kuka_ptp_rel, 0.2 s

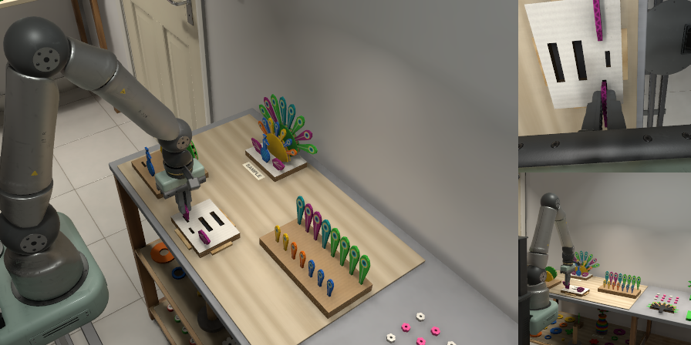R joints 7 12 8 135 -3 33 -86, 383 0 70, 0 0 -100, -100 1 0, 5. Torso joints 463. Camera 12 -855 971, 43 62 -65, 82 -58 0

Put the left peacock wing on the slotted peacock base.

PTP_REL {A1 -0.11, A2 0.71, A3 -0.08, A4 0.22, A5 -0.23, A6 -0.92, A7 0.24}
GRIP(6.0)
